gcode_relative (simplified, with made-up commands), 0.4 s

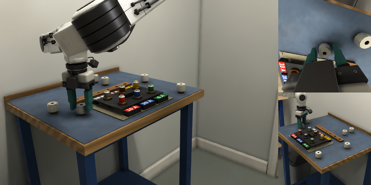R 710 17 32, 0 0 -100, 99 -13 0, 50. Base. Camera 334 826 373, 20 -93 -32, -98 -20 -3

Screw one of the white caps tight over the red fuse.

G91 G1 X0.0 Y0.0 Z0.0 A0.0 B0.0 C0.0 S25.4
